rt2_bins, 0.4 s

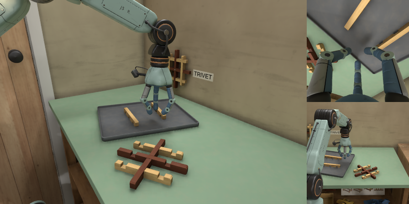R 522 -217 71, -6 0 -100, 100 -7 -6, 37, tips 0 -27 147, 23 13 146, -23 13 146. Camera 127 -696 332, 58 73 -35, 78 -62 0

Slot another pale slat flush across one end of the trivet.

0 172 172 123 127 120 85 189 128 128 128 128 128 128 128 128 128
